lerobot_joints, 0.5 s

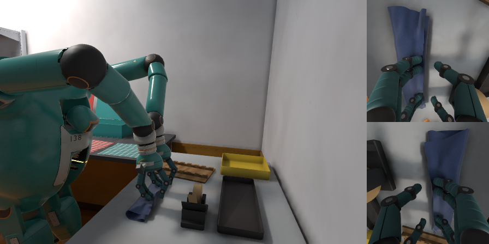R joints 106 40 -110 106 79 -55 -85, 448 -68 43, 20 -1 -98, -98 6 -20, 24, tips 0 -21 145, 12 19 147, -12 20 146. L joints 118 31 -124 103 -93 40 93, 452 45 43, 21 -2 -98, 98 -5 21, 24, tips 0 21 146, 12 -20 146, -12 -19 146. Torso joints 477. Base. Camera 640 -789 420, -15 98 -17, 99 15 5
{"right_j1.pos": 106.0, "right_j2.pos": 39.5, "right_j3.pos": -110.0, "right_j4.pos": 105.6, "right_j5.pos": 79.4, "right_j6.pos": -54.9, "right_j7.pos": -84.6, "right_grip.pos": 19, "right_thumb_x.pos": 0.0, "right_thumb_y.pos": -21.3, "right_thumb_z.pos": 145.2, "right_index_x.pos": 11.5, "right_index_y.pos": 19.1, "right_index_z.pos": 146.5, "right_middle_x.pos": -11.5, "right_middle_y.pos": 19.5, "right_middle_z.pos": 146.5, "left_j1.pos": 117.6, "left_j2.pos": 30.8, "left_j3.pos": -124.2, "left_j4.pos": 103.2, "left_j5.pos": -93.0, "left_j6.pos": 39.9, "left_j7.pos": 92.7, "left_grip.pos": 19, "left_thumb_x.pos": 0.0, "left_thumb_y.pos": 21.5, "left_thumb_z.pos": 145.9, "left_index_x.pos": 11.5, "left_index_y.pos": -19.8, "left_index_z.pos": 146.2, "left_middle_x.pos": -11.5, "left_middle_y.pos": -19.2, "left_middle_z.pos": 146.2, "t1.pos": 477.1, "forward.pos": 0.0, "left.pos": 0.0, "turn_left.pos": 0.0}

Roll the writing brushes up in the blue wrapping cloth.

{"right_j1.pos": 106.2, "right_j2.pos": 39.7, "right_j3.pos": -110.1, "right_j4.pos": 106.5, "right_j5.pos": 78.7, "right_j6.pos": -55.0, "right_j7.pos": -83.5, "right_grip.pos": 20, "right_thumb_x.pos": 0.0, "right_thumb_y.pos": -21.2, "right_thumb_z.pos": 145.1, "right_index_x.pos": 11.5, "right_index_y.pos": 21.1, "right_index_z.pos": 147.6, "right_middle_x.pos": -11.5, "right_middle_y.pos": 20.1, "right_middle_z.pos": 146.5, "left_j1.pos": 117.8, "left_j2.pos": 30.8, "left_j3.pos": -124.3, "left_j4.pos": 104.1, "left_j5.pos": -94.1, "left_j6.pos": 39.8, "left_j7.pos": 94.1, "left_grip.pos": 20, "left_thumb_x.pos": 0.0, "left_thumb_y.pos": 21.8, "left_thumb_z.pos": 145.8, "left_index_x.pos": 11.5, "left_index_y.pos": -19.8, "left_index_z.pos": 147.2, "left_middle_x.pos": -11.5, "left_middle_y.pos": -21.1, "left_middle_z.pos": 147.2, "t1.pos": 476.8, "forward.pos": -0.1, "left.pos": 0.0, "turn_left.pos": 0.0}
